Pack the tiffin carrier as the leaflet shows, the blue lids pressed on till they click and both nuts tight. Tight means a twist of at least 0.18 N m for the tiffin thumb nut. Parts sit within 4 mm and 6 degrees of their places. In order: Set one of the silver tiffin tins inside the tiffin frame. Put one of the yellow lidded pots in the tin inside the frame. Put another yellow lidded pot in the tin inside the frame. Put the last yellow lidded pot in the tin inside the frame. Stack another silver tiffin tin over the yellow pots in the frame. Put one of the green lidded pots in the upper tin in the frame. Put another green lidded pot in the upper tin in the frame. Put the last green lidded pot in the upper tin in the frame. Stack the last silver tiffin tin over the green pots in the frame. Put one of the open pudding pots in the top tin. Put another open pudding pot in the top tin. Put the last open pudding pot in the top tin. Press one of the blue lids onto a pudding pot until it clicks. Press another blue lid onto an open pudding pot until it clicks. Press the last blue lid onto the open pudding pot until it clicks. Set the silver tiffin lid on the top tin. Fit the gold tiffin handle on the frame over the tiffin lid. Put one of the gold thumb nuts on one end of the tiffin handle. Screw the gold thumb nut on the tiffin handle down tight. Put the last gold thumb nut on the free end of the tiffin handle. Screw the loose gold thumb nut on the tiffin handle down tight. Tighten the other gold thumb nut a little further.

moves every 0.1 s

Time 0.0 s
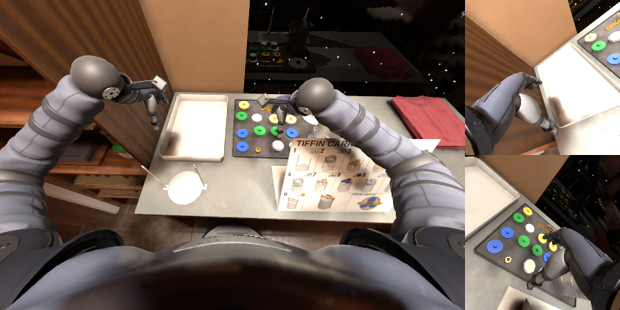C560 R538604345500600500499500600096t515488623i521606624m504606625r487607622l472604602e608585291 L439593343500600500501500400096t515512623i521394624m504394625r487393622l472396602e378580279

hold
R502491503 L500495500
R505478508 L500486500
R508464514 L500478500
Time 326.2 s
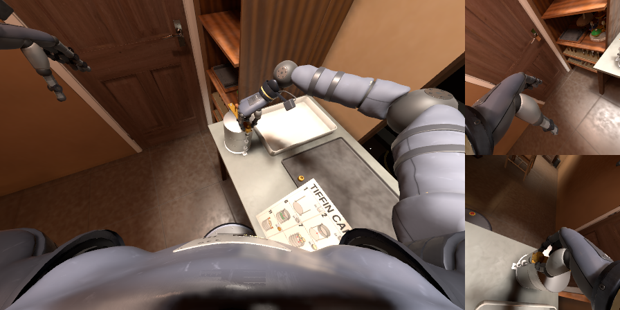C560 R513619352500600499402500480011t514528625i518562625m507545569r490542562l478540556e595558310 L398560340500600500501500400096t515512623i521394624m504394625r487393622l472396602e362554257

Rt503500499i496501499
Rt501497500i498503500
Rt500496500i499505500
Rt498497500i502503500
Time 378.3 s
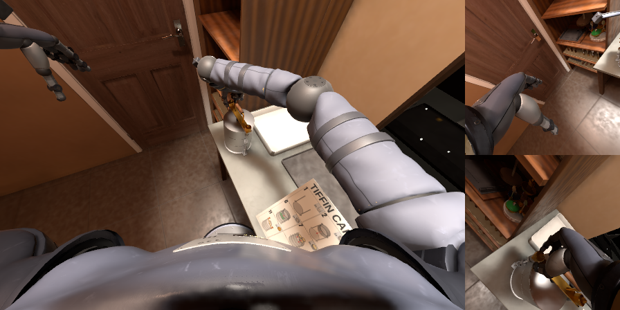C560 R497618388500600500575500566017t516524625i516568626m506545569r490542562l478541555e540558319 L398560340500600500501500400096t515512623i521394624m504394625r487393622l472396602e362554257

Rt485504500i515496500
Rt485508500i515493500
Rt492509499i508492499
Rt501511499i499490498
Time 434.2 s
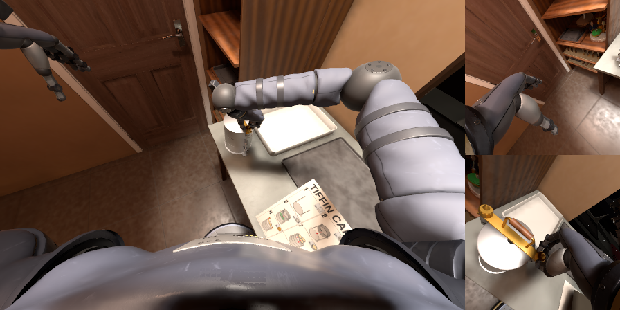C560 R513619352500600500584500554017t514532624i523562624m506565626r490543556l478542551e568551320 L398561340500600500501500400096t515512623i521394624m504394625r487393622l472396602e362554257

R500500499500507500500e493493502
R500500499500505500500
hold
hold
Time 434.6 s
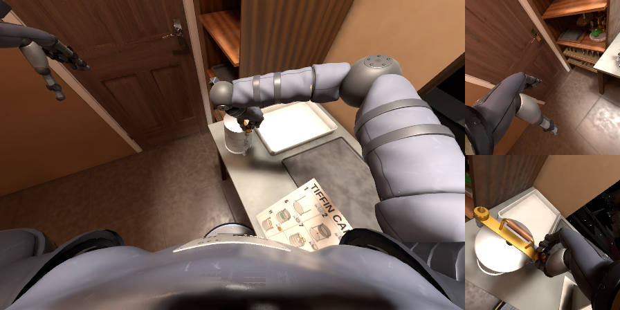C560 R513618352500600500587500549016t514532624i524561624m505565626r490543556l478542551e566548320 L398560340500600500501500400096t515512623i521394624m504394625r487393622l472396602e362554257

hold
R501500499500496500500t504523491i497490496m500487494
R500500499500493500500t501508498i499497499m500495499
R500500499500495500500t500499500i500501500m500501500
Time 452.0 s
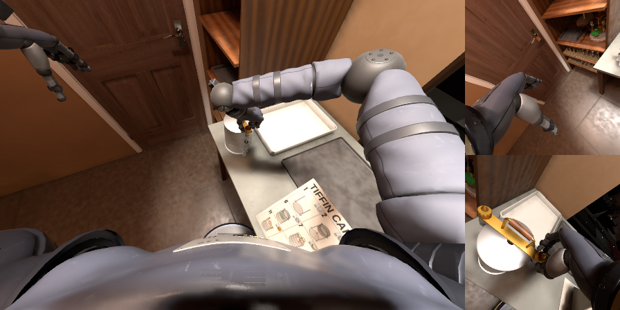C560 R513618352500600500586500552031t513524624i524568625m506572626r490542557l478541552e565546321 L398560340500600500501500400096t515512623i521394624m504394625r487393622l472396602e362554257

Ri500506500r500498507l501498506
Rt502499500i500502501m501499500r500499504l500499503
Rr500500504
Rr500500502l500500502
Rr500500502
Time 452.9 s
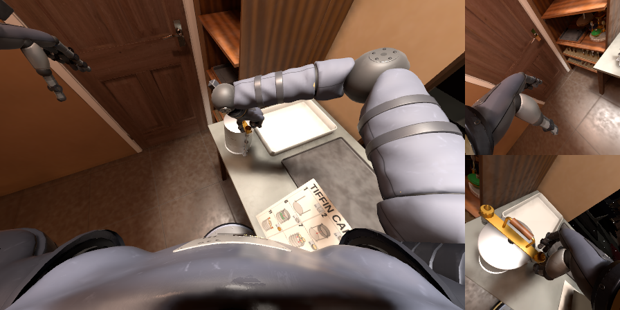C560 R513618352500600500582500557035t515522624i524572626m507571625r490541566l479539559e566545321 L398560340500600500501500400096t515512623i521394624m504394625r487393622l472396602e362554257

R501500499500491500500
R501500499500492500500
R500500500500495501500
R500500500500497501500
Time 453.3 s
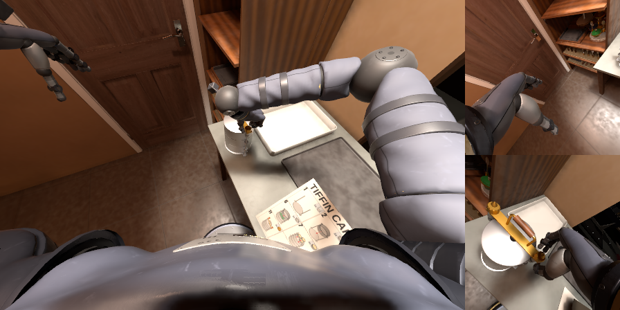C560 R514618352500600500577500564035t515522624i524572626m507571625r490540566l479539560e568545320 L398560340500600500501500400096t515512623i521394624m504394625r487393622l472396602e362554257

R500499500500499500500
hold
hold
Rt500503501i499495500m500496500
Rt500511501i499488500m500488500
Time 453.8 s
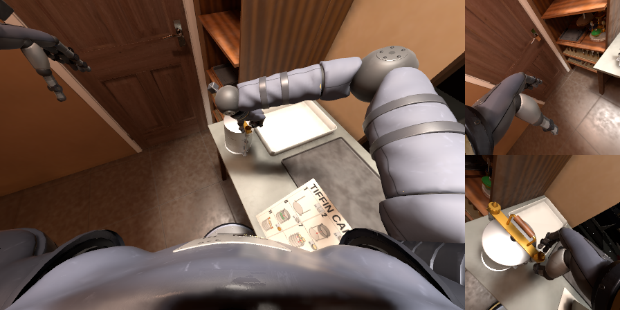C560 R514618352500600500576500565034t515523624i524571626m507571625r490540566l479539560e569545320 L398560340500600500501500400096t515512623i521394624m504394625r487393622l472396602e362554257

Rt500511500
Rt500504499i500497499m500498499
Rt501505498i500499499m499498498r500500498l500500499
Rt501510496i499497498m499496497r500500497l500500497
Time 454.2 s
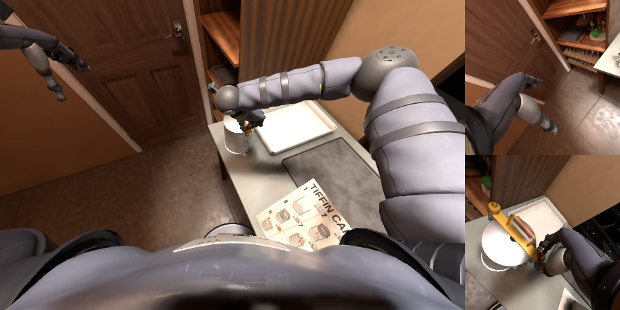C560 R513618352500600500576500565021t515529624i524564625m507565625r490540566l479539559e569545320 L397560340500600500501500400096t515512623i521394624m504394625r487393622l472396602e362554257

Rt501507498i499498499m500497498
Rt500504499m500497499r500500497
Rt500505499m500496499r500500497l501501498
Rl501501498
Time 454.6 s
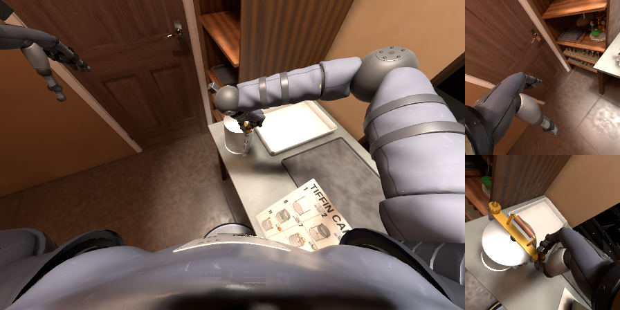C560 R513618352500600500576500565020t515530624i523564625m506565625r490540562l479540556e569545320 L397560340500600500501500400096t515512623i521394624m504394625r487393622l472396602e362554257

Rt500507498i500496499m500495498r500500497l501501498
Rr500500497l500500498
hold
Rm500495499r500501497l500500498
hold
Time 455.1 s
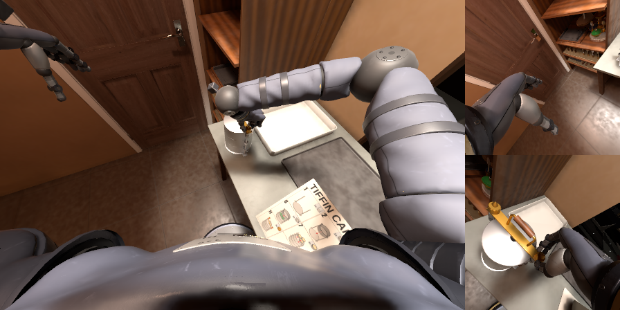C560 R513618352500600500576500565020t515530624i524563625m507565625r491540558l479540553e569545320 L398560340500600500501500400096t515512623i521394624m504394625r487393622l472396602e362554257

hold
Rr499501499l500501499
hold
hold
Rr500502499l500501499
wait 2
Rt500513497i499494499m499492497r500500501l500499501
Rt501521493i499490497m499489495
R500500499500503500500t501522493m499488495
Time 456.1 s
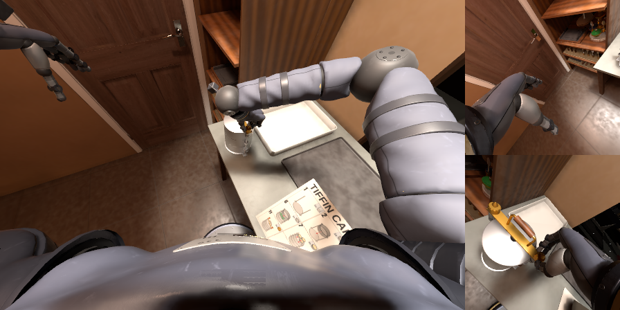C560 R513618352500600500576500565018t515530624i524562625m506565625r490543557l478541552e569545320 L398560340500600500501500400096t515512623i521394624m504394625r487393622l472396602e362554257

R500500499500506500500i498490497m500487495r500500499l501500499
R501500499500508500500t502522492
R501500499500508500500
R501500499499508500500t503525491i498489497m499485494e493499501
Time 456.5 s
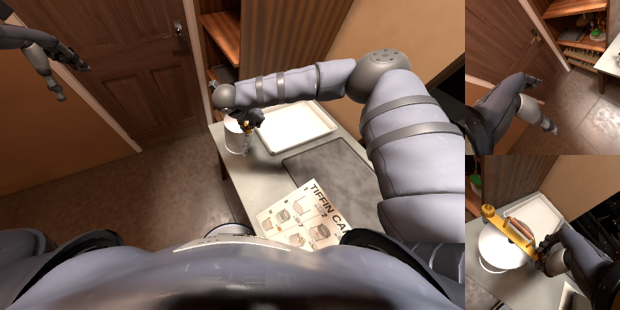C560 R514618352500600500583500556018t514531624i524561625m507565625r490543556l478541551e567546320 L398560340500600500501500400096t515512623i521394624m504394625r487393622l472396602e362554257

R501500499500508500500t504528489i498487496m498484493
R501500499500508500500t505531487i498486495m498482492
R501500499500508500500
R501500499500509500500t507531487
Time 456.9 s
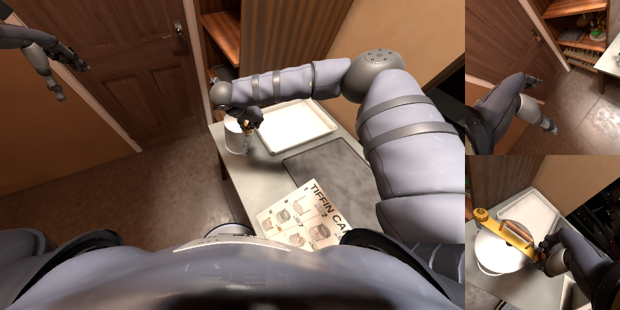C560 R514618352500600500589500546016t512531624i524560625m505564625r490543556l478541551e565546321 L398560340500600500501500400096t515512623i521394624m504394625r487393622l472396602e362554257

R501500499499509500500
R501500498499508500500
R501500498500508500500t508529488i497488495
R501500498500508500500
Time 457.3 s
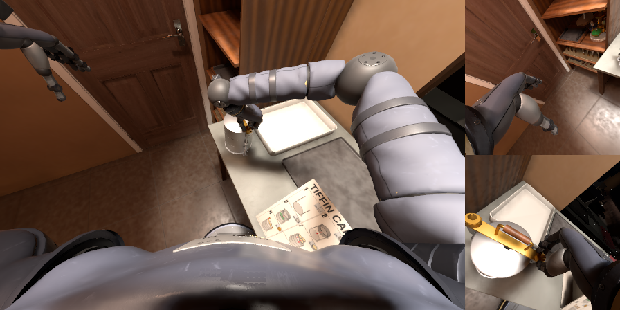C560 R513618352500600500594500535016t511531624i524560625m505564625r490543556l478541551e563547321 L398560340500600500501500400096t515512623i521394624m504394625r487393622l472396602e362554257

R501500499500508500500t509528489m500484493
hold
R501500498500503500500
Rt511528489i497489496
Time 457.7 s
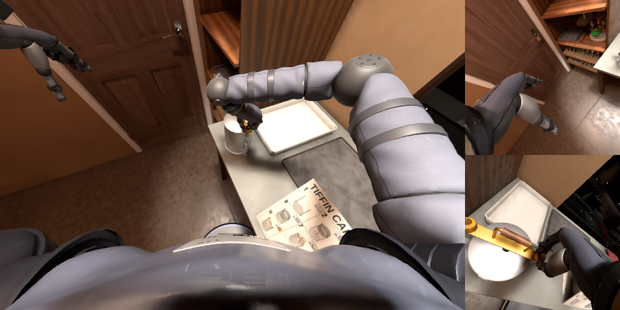C560 R514618352500600500596500529016t510531624i524560625m506564625r490543556l478541551e562548321 L398560340500600500501500400096t515512623i521394624m504394625r487393622l472396602e362554257

hold
hold
R500500499500500500500t512527489
hold
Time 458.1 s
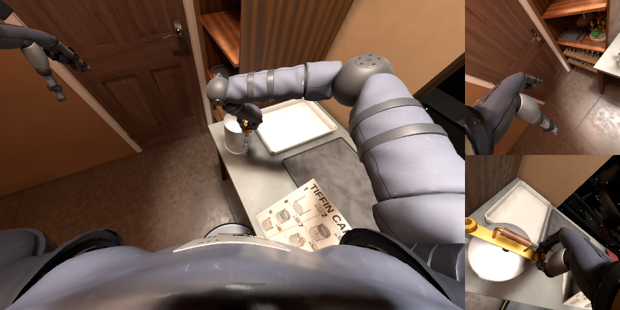C560 R514618352500600500596500529017t511531624i524560625m506565625r490543556l478541551e562548321 L398560340500600500501500400096t515512623i521394624m504394625r487393622l472396602e362554257

hold
hold
R500500500500500500500
Rt512528489
hold
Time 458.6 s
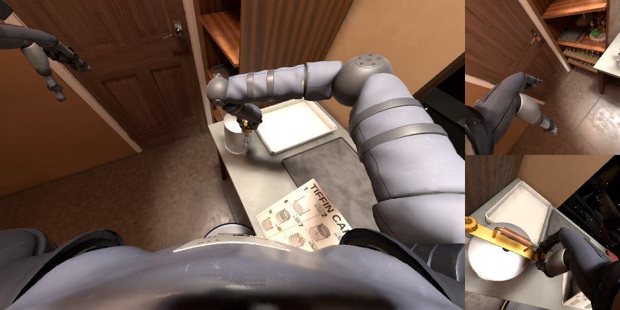C560 R513618352500600500595500530017t512531624i524560625m506564625r490543556l478541551e562548321 L398560340500600500501500400096t515512623i521394624m504394625r487393622l472396602e362554257

hold
R501500499500497500500t509520493i498491497m500488495
R501500498499494500500t502506499i499497499m500496499
Rt499499500i500501500m500501500
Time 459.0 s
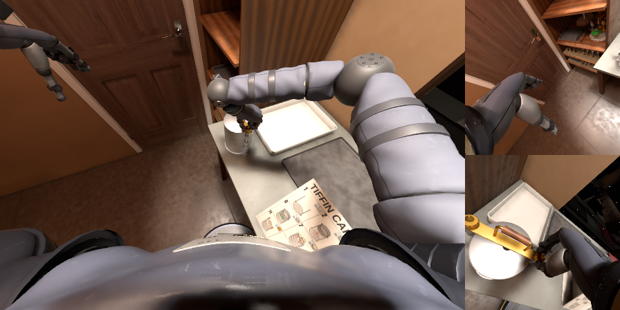C560 R514618352500600500594500535018t513530624i524561625m506565625r490543556l478541551e563548321 L398560340500600500501500400096t515512623i521394624m504394625r487393622l472396602e362554257

R500500499500499500500t499498500i500502500m500502500
Rt500497500i500503500m500503500
R500500499500500500500t500496500i500505500m500504500r500500501
Rt501493500i500509500m500507500r500497503l501498502
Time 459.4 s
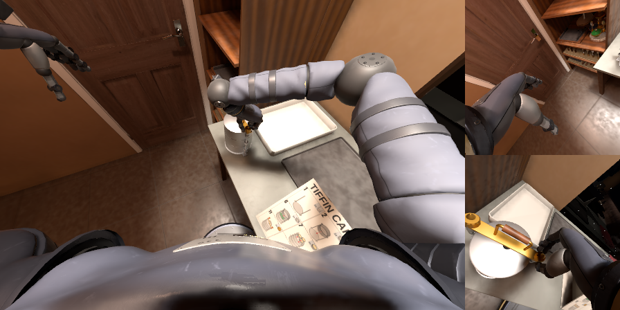C560 R514618352500600500593500536025t512527624i524565625m506568626r490543556l478541551e563548321 L397560340500600500501500400096t515512623i521394624m504394625r487393622l472396602e362554257

Rt502495500m500504500r500498506l500498505
Ri500504500r500499504
Rr500500503
Rt501500500r500500502l500501503
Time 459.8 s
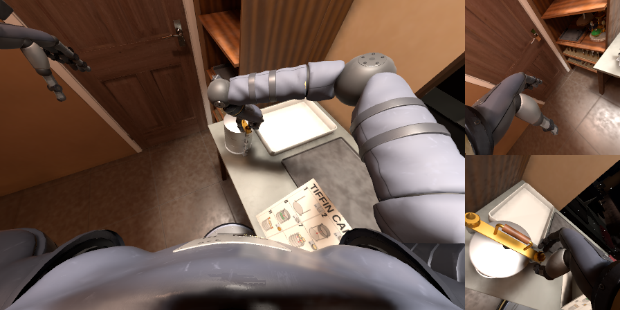C560 R514618352500600500593500536035t514522624i524572625m506572626r490541561l478539555e563548321 L398560340500600500501500400096t515512623i521394624m504394625r487393622l472396602e362554257

hold
Rr500500502l500500503
R500500500500499500500r500500502
R500500500500496500500r500500502
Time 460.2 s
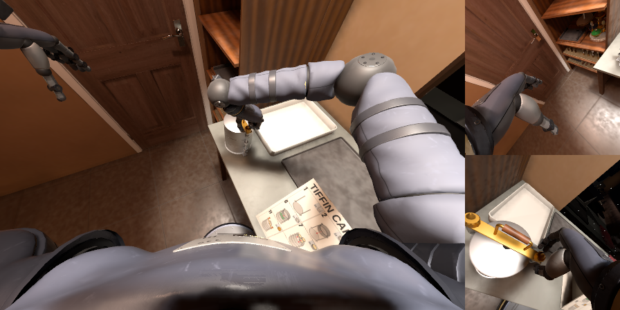C560 R513618352500600500593500536035t515522624i524571625m506572626r490540564l478540559e563548321 L398560340500600500501500400096t515512623i521394624m504394625r487393622l472396602e362554257

R501500500500492500500r500500502l501500501
R501500500500487500500r500500502
R500500499500484500500
R500499499500482500500
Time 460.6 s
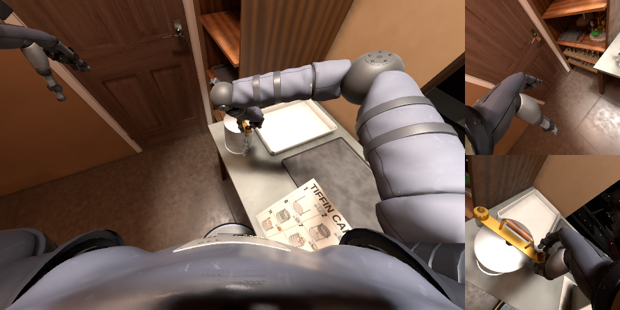C560 R514618352501600500586500552035t515522624i524571625m506572626r490540566l479539559e566546321 L398560340500600500501500400096t515512623i521394624m504394625r487393622l472396602e362554257

R500499499500481501500
R500500500500482501500e511492498
R500500500500482500500 Le500500500
R500500499500482500500
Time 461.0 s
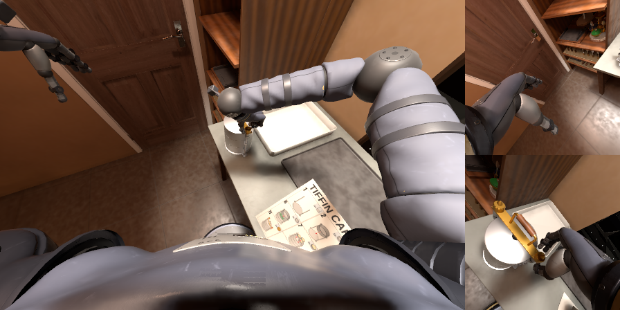C559 R513619352500600500568500573035t515522624i524571625m506572626r490540566l479540560e571544320 L397561340500600500501500400096t515512623i521394624m504394625r487393622l472396602e362554257

R500500499500482500500
R500499500501482500500
R500500500500484500500e513492496
R500500500500488501500 Le500500500
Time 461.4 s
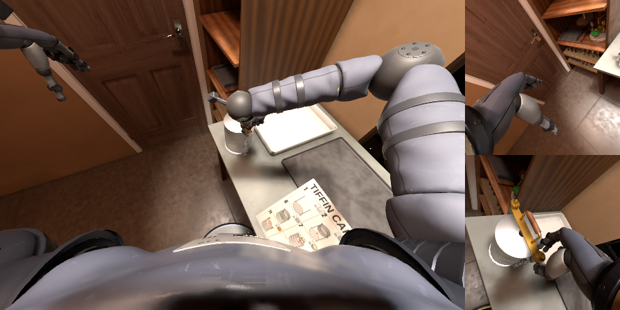C560 R513618351501600500547500588035t515522624i524571625m506572626r490540566l479540560e576541318 L397560340500600500501500400096t515512623i521394624m504394625r487393622l472396602e362554257

R500500500500492501500
hold
R500501499500499500500
hold
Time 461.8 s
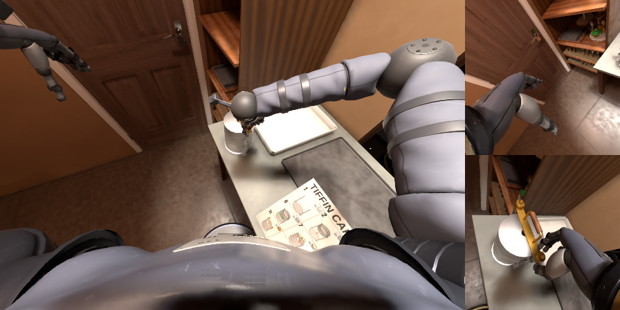C560 R513618351500600500541500591035t515522624i524571625m506572626r490540566l479540560e578541318 L398560340500600500501500400096t515512623i521394624m504394625r487393622l472396602e362554257

hold
Rt500504500i500495500m500494499
Rt500511500i500488500m500487499
Rt500511500m500488500
Rt501502500i500499500m500499500
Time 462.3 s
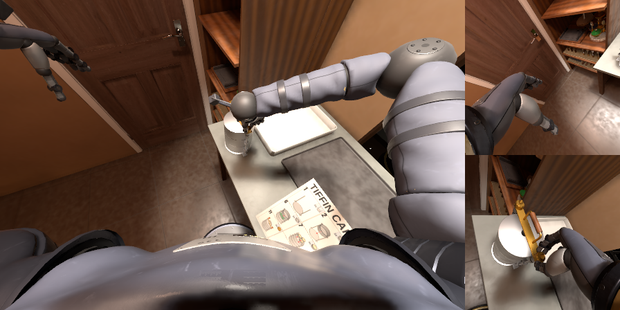C560 R513618351500600500541500591020t515529625i524562626m506564626r490540566l479540560e578541318 L397560340500600500501500400096t515512623i521394624m504394625r487393622l472396602e362554257

Rt501504498i499502499m500499498r500500498l500500499
R500500499t501509497i499500499m500497497r500500497l500500497
Rt501510497i499497499
Rt500510498i499494499m499493498r500500497
Rr500500497l501501498
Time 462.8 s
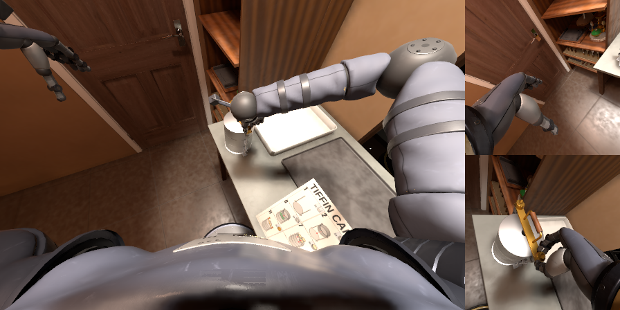C560 R513618351500600500541500591020t515530624i523564625m507566625r490540563l479540557e578541318 L398560340500600500501500400096t515512623i521394624m504394625r487393622l472396602e362554257

Rt500508498i500496499l501501498
Rt500506498i500498499m500495498r500500497l501501498
Rl500500498
Rr499500497l500500498
Rl500500498
hold
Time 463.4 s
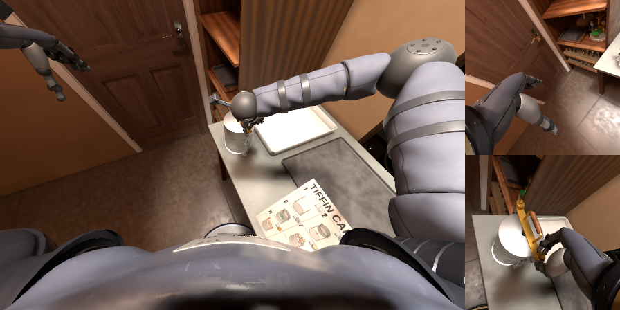C560 R513618351500600500541500591020t515529624i524563625m506565625r490540558l479541553e578541318 L398560340500600500501500400096t515512623i521394624m504394625r487393622l472396602e362554257

Rr500501499l500501498
hold
hold
Rr500501499
hold
hold
Rr500502499
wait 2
Rt500509498i499496499m500494498
Rt500517495i499493498m500491497r499499501l500500501
R500499500500503500500t501521493i499490497m500489496
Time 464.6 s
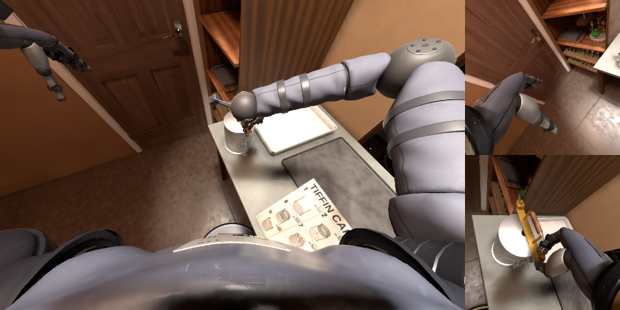C560 R513618351500600500541500591019t515530624i523563625m506565625r490543556l478542551e578541318 L398560340500600500501500400096t515512623i521394624m504394625r487393622l472396602e362554257

R501499500500507500500t501521493
R501499500500508500500t501521493m499487495r500501499l500500499
R501499500500508500500
R501500500500508500500t502522493
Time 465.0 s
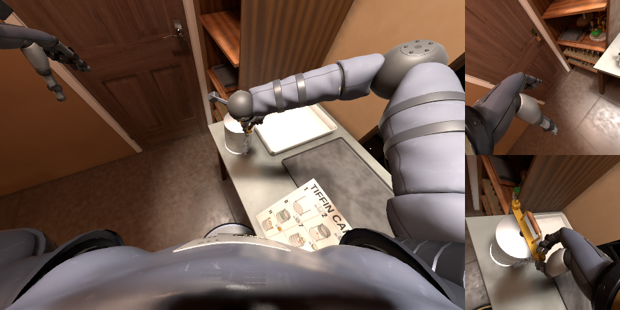C560 R513618351500600500550500587018t513530624i524561624m506565625r490543556l478542551e576541318 L398560340500600500501500400096t515512623i521394624m504394625r487393622l472396602e362554257

R501500500500508500500t503523491i498491497
R501499499500508500500t504525491m500486494
R501500499500508500500t505527490i498490497m500485494
R501500500500508500500t506529488i497488496m499483493
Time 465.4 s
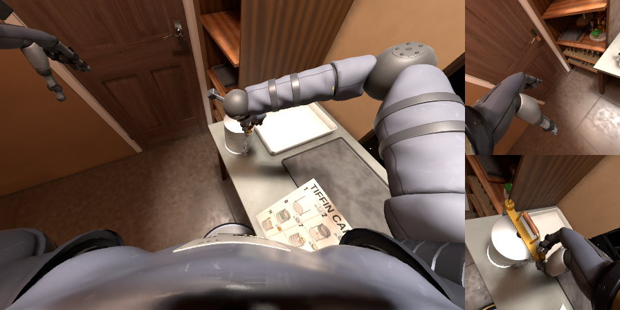C560 R513618351500600500560500580017t512531624i524561624m507565625r490543556l478542551e573543319 L398560340500600500501500400096t515512623i521394624m504394625r487393622l472396602e362554257

R501499500500508500500t506531487i497487495m499483492
R501500499500508499500t507531487
R501500499500508499500t508531487
R501499500500508500500
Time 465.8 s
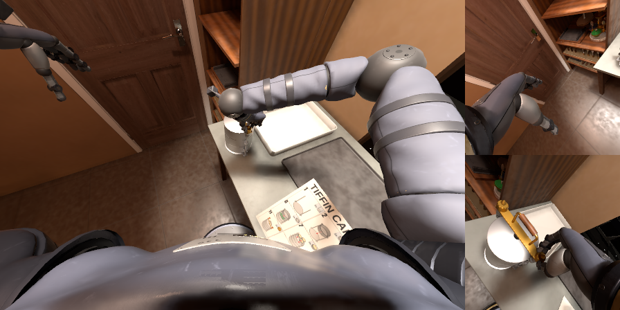C560 R513618351501600500569500573017t511531624i523560624m507565625r490543556l478542551e571544320 L398560340500600500501500400096t515512623i521394624m504394625r487393622l472396602e362554257

R501499499500508500500
R501500499500505500500t511531487m498482492
hold
hold
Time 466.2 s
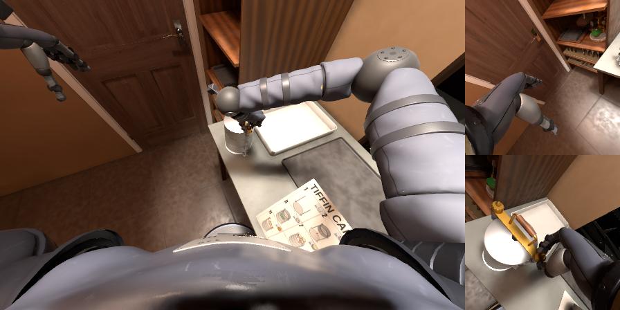C560 R513618352500600500574500568017t510531623i523560624m507565625r490543556l478542551e570545320 L398560340500600500501500400096t515512623i521394624m504394625r487393622l472396602e362554257

R501499499499497500500t509524491i498491497m499486494
R501499499499494500500t503508498i499497499m500495498
R501500499500495500500t499499500i500501500m500501500
Rt499498500i500502500m500502500
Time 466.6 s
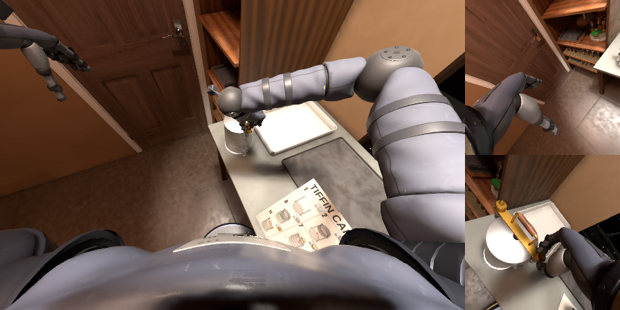C560 R513618352500600500569500572019t510530624i524561624m507566625r490543556l478542551e571544320 L398560340500600500501500400096t515512623i521394624m504394625r487393622l472396602e362554257

Rt500497500i500503500m500503500
Rt500497500i500504500m500504500
Rt503493500i500508500m500506500r500498504l501499504
Rt504495501i500508501m499503500r500499503l500499503
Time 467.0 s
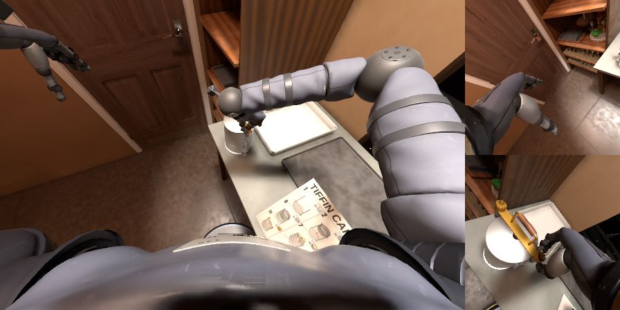C560 R514618351501600500569500572028t510526624i524566625m507570626r490543556l478541551e571544320 L398560340500600500501500400096t515512623i521394624m504394625r487393622l472396602e362554257

Ri500505501r500498507l501498506
Rr500500504l500499503
Rt502500500r500500504
Rr500500502l500500502
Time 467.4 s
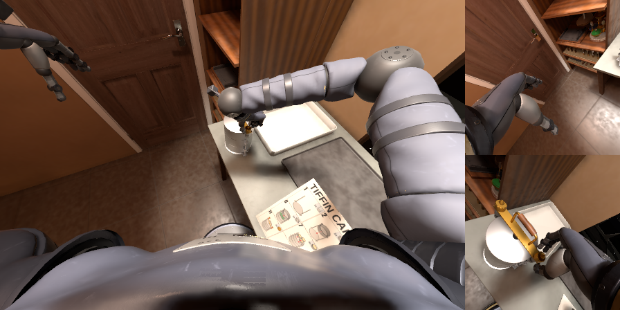C560 R513618351500600500569500572035t514522625i524571626m506571626r490541563l478539556e571544320 L398560340500600500501500400096t515512623i521394624m504394625r487393622l472396602e362554257

R500499500t501499500i500501500m500501500r500500502
R500495500r500500502
R500489500r500500502l501500502e502490499
R501482500r500499501
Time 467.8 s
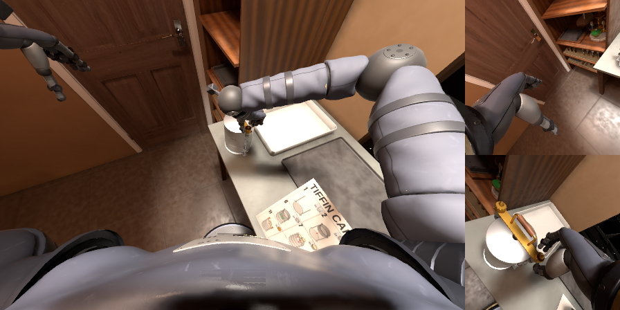C560 R513616351500600500569500572036t515522625i524572626m506572626r490541565l478539558e571543320 L398560340500600500501500400096t515512623i521394624m504394625r487393622l472396602e362554257

R500476501r500499501
R498469504500499500500
R496464509500498500500
R491466521500495500500e495481498
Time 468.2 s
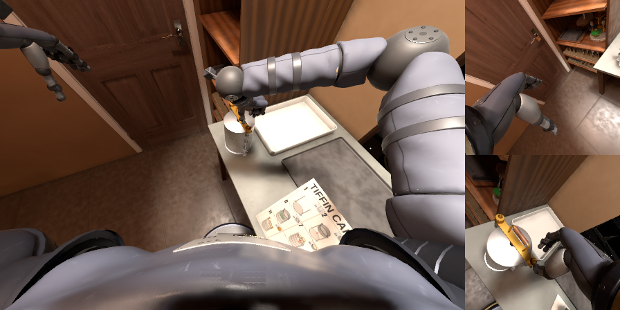C560 R513603353500600500568500573036t515521625i524572626m506572626r490540566l479539560e572536319 L397560340500600500501500400096t515512623i521394624m504394625r487393622l472396602e362554257

R485473532500490500500e488486500
R481484540500486500500e487493501
R480493543500484500500e484501503
R480504544500484501500e482508504
